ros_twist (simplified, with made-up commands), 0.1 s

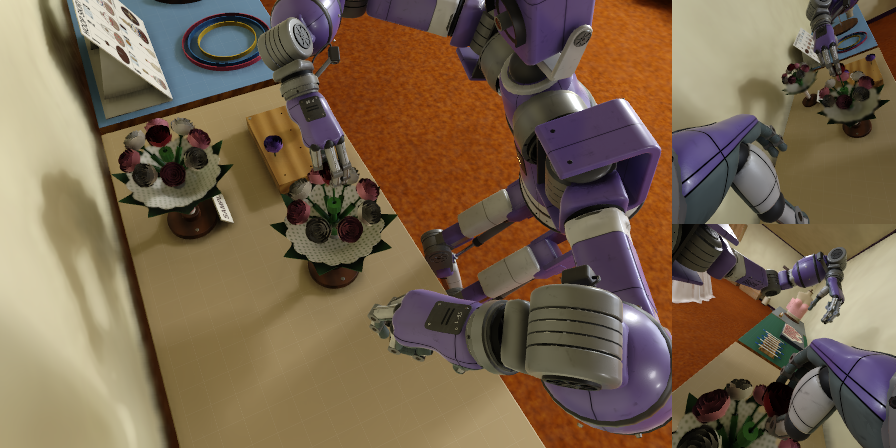R 451 76 328, -8 27 -96, -24 93 28, 38, tips 16 18 124, 24 72 125, 6 71 125, -10 43 56. L 395 436 423, 0 0 -100, -77 64 0, 80, tips 15 1 124, 24 -94 125, 6 -94 125, -10 -40 66. Base. Camera 530 625 984, -9 -55 -83, -99 15 0

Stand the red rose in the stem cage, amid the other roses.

right_twist: {linear: {x: -0.001, y: 0.000, z: -0.054}, angular: {x: 0.00, y: 0.00, z: 0.00}}
right_gripper: {position: 0.023}
right_thumb: {thumb_x: 0.000, thumb_y: 0.000, thumb_z: 0.000}
right_index: {index_x: 0.000, index_y: 0.000, index_z: 0.000}
right_middle: {middle_x: 0.000, middle_y: 0.000, middle_z: 0.000}
right_ring: {ring_x: 0.000, ring_y: 0.000, ring_z: 0.000}
left_twist: {linear: {x: 0.000, y: 0.000, z: 0.000}, angular: {x: 0.00, y: 0.00, z: 0.00}}
left_gripper: {position: 0.080}
left_thumb: {thumb_x: 0.000, thumb_y: 0.000, thumb_z: 0.000}
left_index: {index_x: 0.000, index_y: 0.000, index_z: 0.000}
left_middle: {middle_x: 0.000, middle_y: 0.000, middle_z: 0.000}
left_ring: {ring_x: 0.000, ring_y: 0.000, ring_z: 0.000}
cmd_vel: {linear: {x: 0.000, y: 0.000}, angular: {z: 0.00}}
